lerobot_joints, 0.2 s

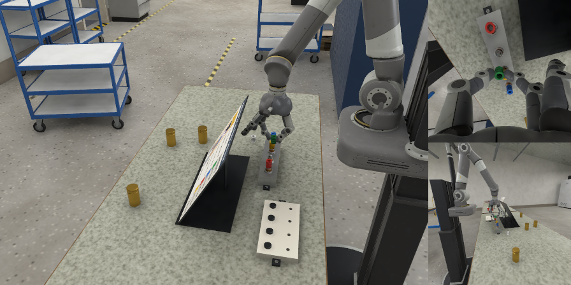R joints 9 8 9 142 -12 35 8, 383 -4 143, 0 -1 -100, 97 -25 0, 16, tips 0 -21 175, 30 106 172, 0 18 178, -30 95 176. Torso joints 857. Base. Camera 232 1167 854, 26 -80 -54, -95 -30 -2
{"j1.pos": 9.1, "j2.pos": 8.0, "j3.pos": 9.0, "j4.pos": 142.1, "j5.pos": -12.2, "j6.pos": 34.9, "j7.pos": 8.0, "grip.pos": 11, "thumb_x.pos": 0.0, "thumb_y.pos": -21.4, "thumb_z.pos": 175.4, "index_x.pos": 30.3, "index_y.pos": 106.2, "index_z.pos": 171.5, "middle_x.pos": 0.0, "middle_y.pos": 18.0, "middle_z.pos": 177.6, "ring_x.pos": -30.3, "ring_y.pos": 94.7, "ring_z.pos": 176.4, "t1.pos": 856.7, "forward.pos": 0.0, "left.pos": 0.0, "turn_left.pos": 0.0}

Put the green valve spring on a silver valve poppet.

{"j1.pos": 7.0, "j2.pos": 9.6, "j3.pos": 9.7, "j4.pos": 141.6, "j5.pos": -12.0, "j6.pos": 33.9, "j7.pos": 11.8, "grip.pos": 1, "thumb_x.pos": 0.0, "thumb_y.pos": -14.3, "thumb_z.pos": 172.9, "index_x.pos": 30.3, "index_y.pos": 107.5, "index_z.pos": 170.9, "middle_x.pos": 0.0, "middle_y.pos": 6.9, "middle_z.pos": 173.4, "ring_x.pos": -30.3, "ring_y.pos": 94.7, "ring_z.pos": 176.4, "t1.pos": 856.7, "forward.pos": 0.0, "left.pos": 0.0, "turn_left.pos": 0.0}
